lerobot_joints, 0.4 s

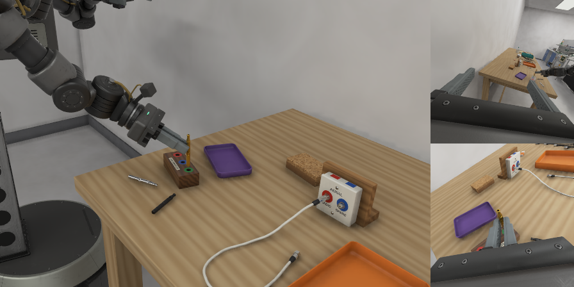R joints 64 114 -119 123 26 -35 -89, 322 -689 96, 72 -47 -52, -54 -84 1, 8. L joints 51 38 -41 144 -40 -28 -92, 447 23 318, 42 -90 -7, -91 -42 -3, 110. Torso joints 692. Camera -10 -1475 529, 42 79 -45, 89 -45 3
{"right_j1.pos": 63.7, "right_j2.pos": 113.8, "right_j3.pos": -118.8, "right_j4.pos": 123.1, "right_j5.pos": 25.7, "right_j6.pos": -34.7, "right_j7.pos": -89.1, "right_grip.pos": 7, "left_j1.pos": 51.3, "left_j2.pos": 37.8, "left_j3.pos": -40.8, "left_j4.pos": 143.5, "left_j5.pos": -40.4, "left_j6.pos": -27.9, "left_j7.pos": -91.8, "left_grip.pos": 100, "t1.pos": 691.9}

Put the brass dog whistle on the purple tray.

{"right_j1.pos": 61.3, "right_j2.pos": 114.6, "right_j3.pos": -112.3, "right_j4.pos": 123.3, "right_j5.pos": 17.9, "right_j6.pos": -33.4, "right_j7.pos": -90.4, "right_grip.pos": 1, "left_j1.pos": 51.2, "left_j2.pos": 37.8, "left_j3.pos": -40.8, "left_j4.pos": 143.5, "left_j5.pos": -40.4, "left_j6.pos": -27.8, "left_j7.pos": -91.8, "left_grip.pos": 100, "t1.pos": 692.0}
